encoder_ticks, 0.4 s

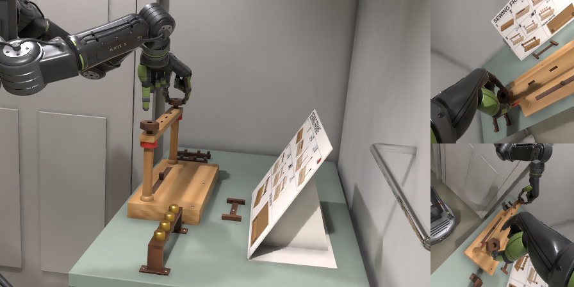R joints 75 19 -56 69 97 -92 -55, 519 -40 289, -2 0 -100, -23 97 1, 37, tips 15 11 124, 15 82 125, 6 44 74, -10 40 66, -22 39 60. L joints 42 47 -28 109 43 -89 33, 523 286 240, -1 0 -100, -100 0 1, 21, tips 15 -22 124, 15 -71 125, 6 -45 63, -10 -43 56, -22 -42 51. Torso joints 461. Base. Camera 867 -1336 547, -13 96 -25, 99 15 7
2897,2267,1416,2838,3156,1007,1419,37,15,11,124,15,82,125,6,44,74,-10,40,66,-22,39,60,2520,2588,1732,3293,2541,1041,2423,21,15,-22,124,15,-71,125,6,-45,63,-10,-43,56,-22,-42,51,461,0,0,2048

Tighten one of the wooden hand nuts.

2885,2260,1412,2807,3146,1016,1386,37,15,11,124,15,83,125,6,44,74,-10,40,65,-21,39,60,2519,2588,1732,3293,2541,1042,2423,6,16,-38,121,17,-54,121,6,-45,62,-10,-43,56,-21,-42,51,461,0,0,2048
